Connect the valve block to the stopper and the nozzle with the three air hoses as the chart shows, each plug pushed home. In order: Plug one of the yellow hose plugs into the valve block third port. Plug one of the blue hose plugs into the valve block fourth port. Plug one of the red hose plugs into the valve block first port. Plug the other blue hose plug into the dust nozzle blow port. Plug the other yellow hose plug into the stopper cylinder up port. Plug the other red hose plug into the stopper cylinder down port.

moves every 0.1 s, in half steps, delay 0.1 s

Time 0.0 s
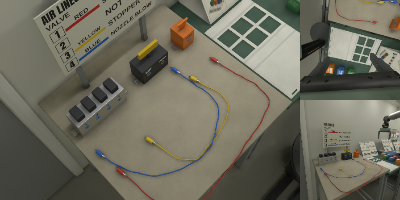C563 R594720445500600500411500545110e668644397

hold
B502500500
B508500500
B516500500
B524499500
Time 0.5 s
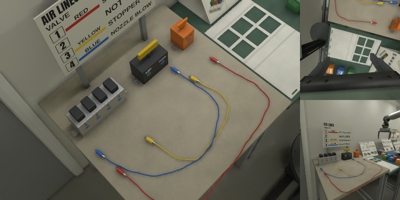C563 R592720444500600500411500545110e667644396

B532499500
B539500501
B545499501
B551498500
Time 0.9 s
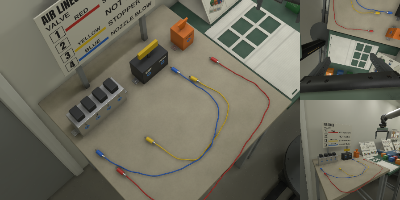C563 R581720433500600500410500545110e658644386

B556499500
B561499501
B564499501
B567499501
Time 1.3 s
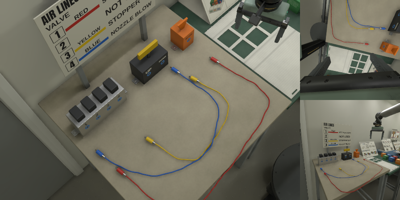C563 R563720415500600500410500544110e640644369

B569498501
B570498500
B569498500
B568498501
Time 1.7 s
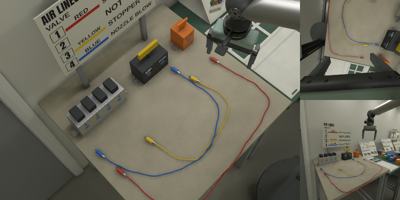C563 R541720393500600500410500544110e618644348

B567499501
B564499501
B561498500
B556498500
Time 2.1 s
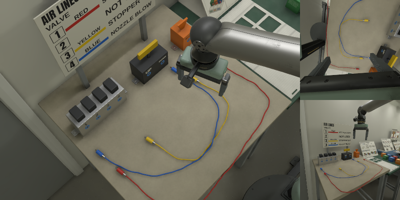C563 R520720372500600500410500544110e597644327

B551499501
B545499501
B538499500
B531499500
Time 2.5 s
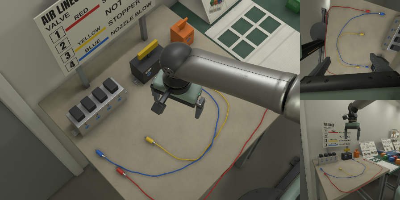C563 R504720357500600500410500544110e581644311

B524499500
B517500500
B509500500
hold
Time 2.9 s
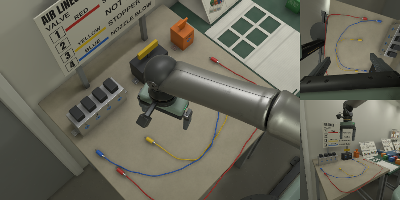C563 R497720350500600500410500544110e573644303

hold
hold
hold
hold
hold
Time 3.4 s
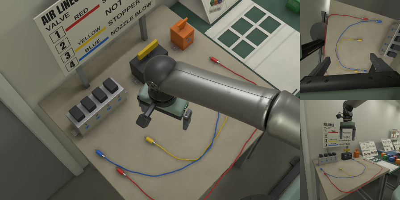C563 R497720351500600500410500544110e572644303

R500502500
R494508502501504502500
R489518503502512506500
R480532504503520510500
R473544506504526513500
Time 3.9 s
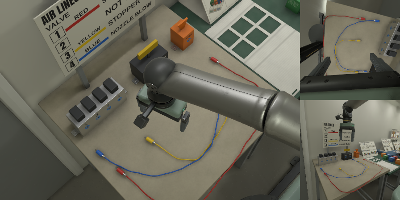C563 R495723351497600501413497549110e572644303

R467554508505534515500
R464562507504542520500
R462568507503548524500
R463572509502552527500
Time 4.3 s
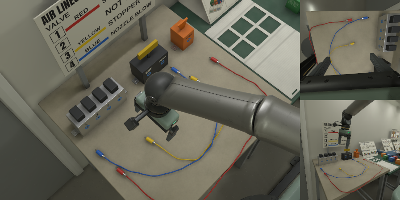C563 R488736352485599506432485571110e569645304

R465574509500556529500e484508509
R469574507499560532500e485508511
R475568508496562537500e483508507
R481562506495560537500e480508504
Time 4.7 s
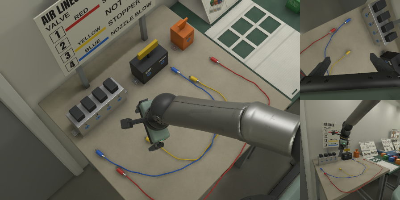C563 R480752354468593516473475593110e564647305

R488558508495558537500e480510504
R496550507493556538500e480510504
R502542506492552536500
R506532506491546534500e484508503
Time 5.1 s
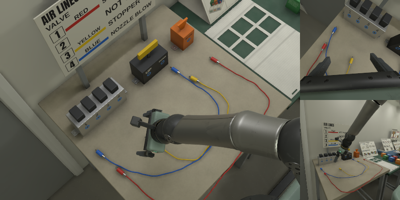C563 R478764356453583528523480595110e560649306

R510526505492540530500e487508504
R511520503492534528500e489506503
R513514502494528523500
R511510501497520518500
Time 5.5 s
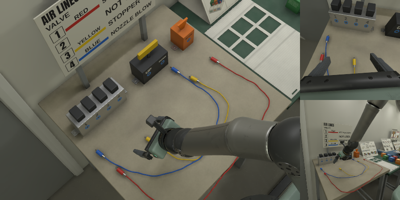C563 R480769357445574539552494585110e556651307

R506506500497514511500
R502504501498508507500
hold
hold
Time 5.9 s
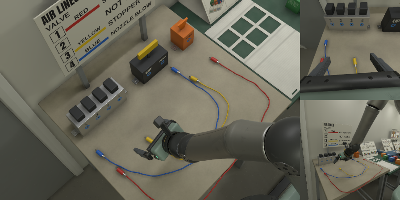C563 R482770357443570542560500580110e555652307

hold
R503516503500498500460
R504536507499496498460
R505552511499494498460
R508560512499494498460
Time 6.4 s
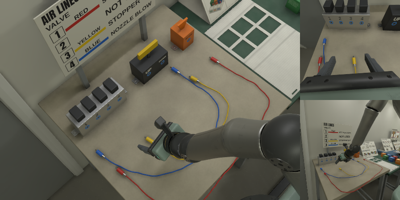C563 R482774358443571541559500581070e553654310

R508556512500494500473
R503546510
R498536507500498500500
R495532506
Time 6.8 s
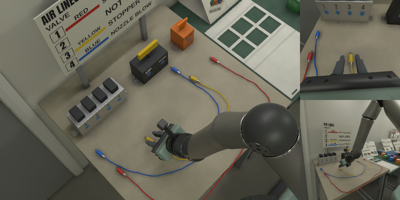C563 R483786360442571539556500583028e547661318

R495528506
R495522504
R499514502
hold
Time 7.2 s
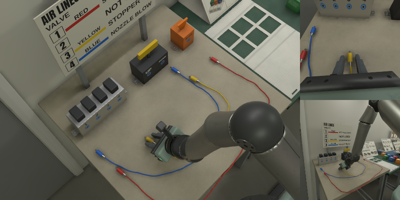C563 R482792361442571539555500583028e543665322

R500500500
R499500498500500500471
R500500500
hold
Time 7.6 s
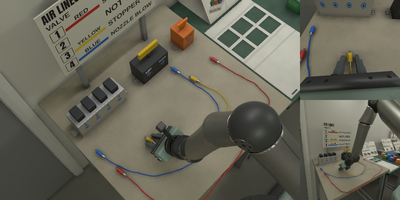C563 R482793361442571539555500583013e542666322

hold
hold
hold
R489484505500502500500
R477468513500504500500
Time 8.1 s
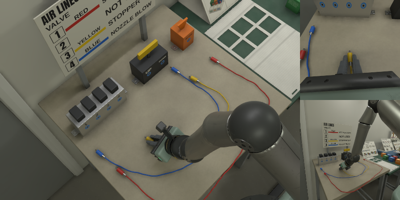C563 R482793362442571539555500583012e542666322

R459460525499508498500
R444462536499512498500
R431472542499518498500
R428484545499520498500
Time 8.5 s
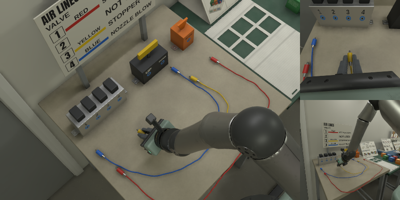C563 R474785367445572542560500580012e542664317

R435492541500518500500
R448496537500514500500
R460498533500508500500
R464502532
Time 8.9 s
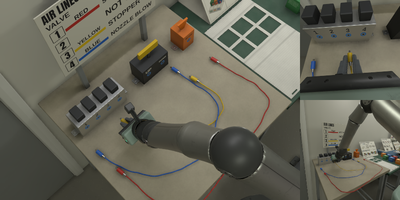C563 R460783375451573548570500571012e532670309

R471502528
R477502522
R489500512500502500500
hold
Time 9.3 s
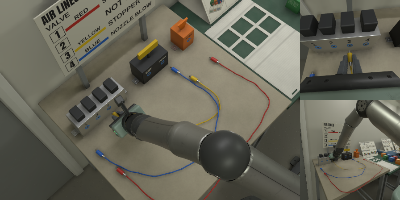C563 R453783381452573549571500570012e528675310

hold
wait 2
R500500500
hold
R499500502
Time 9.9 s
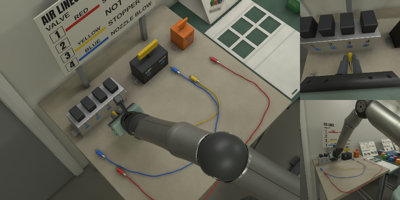C563 R452783382452573549572500570012e527676310

R494502508
R491502511
R489502512
R490500509
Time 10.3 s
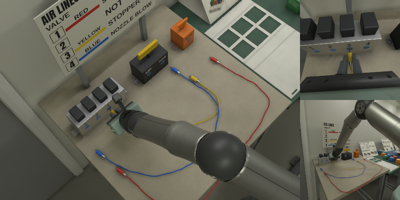C563 R451784384452573549572500570012e526677311

R490500509
R491498511
R489498512
R488498514
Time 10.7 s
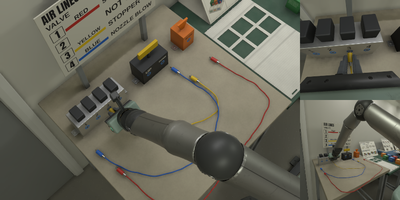C563 R449784385453574549572500570012e525679311

R486498515
R486498517
R486498515
R492498509
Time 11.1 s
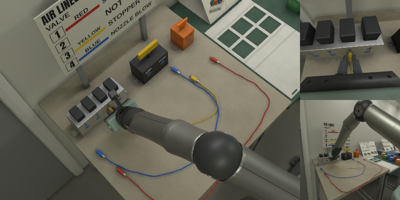C563 R449784386453574548572500570012e525679312

R495498506
R499498502
R502498499
R501498498
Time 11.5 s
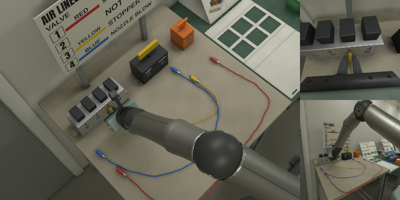C563 R449784386453573549572500570012e525679312

hold
hold
R500500500
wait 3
R500500500500500500516
hold
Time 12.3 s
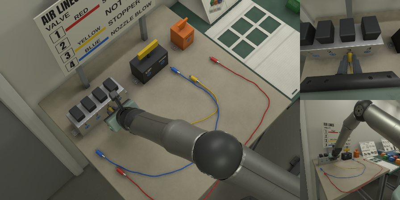C563 R449784386452573549572500570012e525679312

hold
hold
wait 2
R512484484
R521470465500498500500
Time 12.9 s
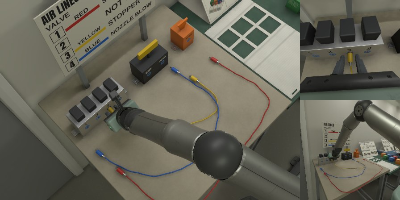C563 R449784386452573549572500570028e525679312

R512472442502496501500
R497490428503494503500
R479506410503494503500
R467516404503494503500
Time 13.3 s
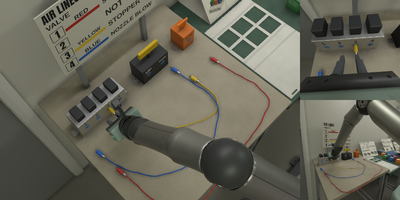C563 R451779374450572549570500572028e528672304

R461524405502494501500
R466522416502494501500
R476516434
R482512455501498502500
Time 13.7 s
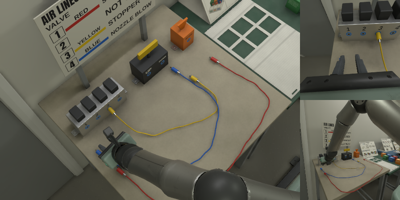C563 R444783354446570548566499575028e524675289

R491506478
hold
R500500500
hold
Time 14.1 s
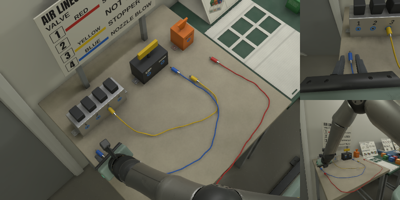C563 R442785348445569547565500576028e523677284

R498502501
R495512504500498500500
R492522509500496500500
R491528511500496500500
R490528509500496500500
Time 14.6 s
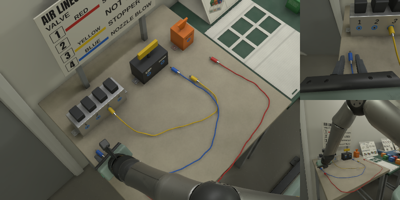C563 R441787349445569547564500577028e522679286

R491524505
R495518504
R498510501
hold
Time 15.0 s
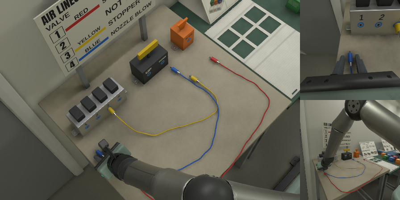C563 R439793350444569546563500578028e519682290

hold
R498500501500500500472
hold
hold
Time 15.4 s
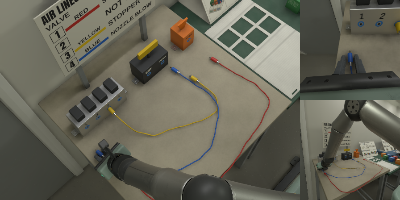C563 R439793350444569546563500578013e519683290

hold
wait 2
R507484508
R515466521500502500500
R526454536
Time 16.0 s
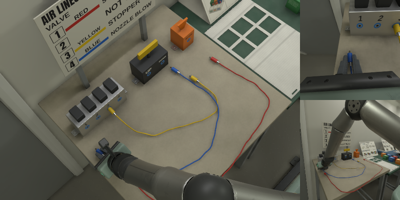C563 R440791351444569546563500578012e520682290

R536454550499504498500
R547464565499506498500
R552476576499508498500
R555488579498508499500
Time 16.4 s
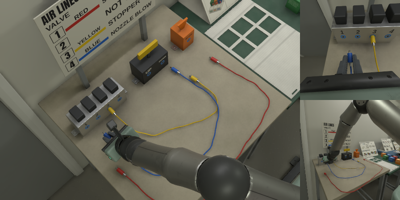C563 R448782364446570548566499575013e526674297

R555492579498506501500
R554494576500506500500
R547494567499504498500
R529502556499504498500
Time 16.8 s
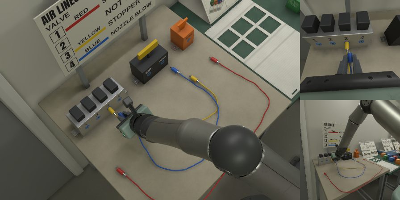C563 R460780381449570550570500572013e533670311

R513512548500504500500
R498518534
R490516524
R493510511
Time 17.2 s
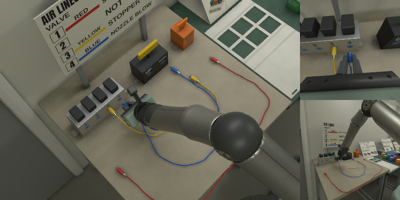C563 R462783390451571551571499570013e534672319

hold
hold
hold
R500500500495500497500
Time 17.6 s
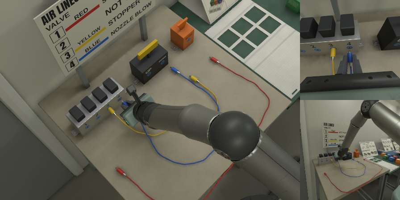C563 R461783391450571551571499570013e533674320

R500500500491500492500
R499500502491500490500
R498500501491498490500
R500502500489498491500
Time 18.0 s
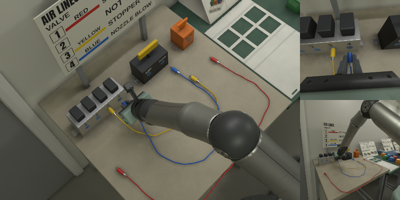C563 R461784391454576546571500571013e533674321

R500500500489498491500
R498500501491498492500
R498500501494500494500
R497500505494500495500
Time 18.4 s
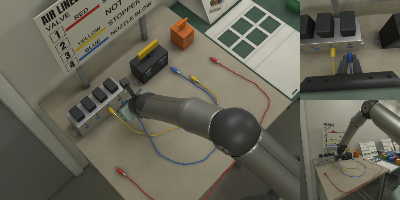C563 R461784391459582540570500572013e534674322

R494500506498500499500
R493500511
R490500509
R491500511
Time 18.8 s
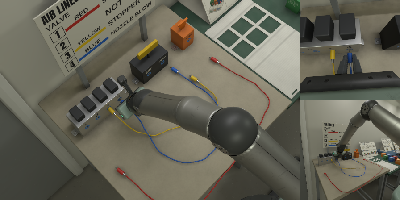C563 R459784393460583539570500571013e533675323

R488500510
R487500512
R486500515
R486500515
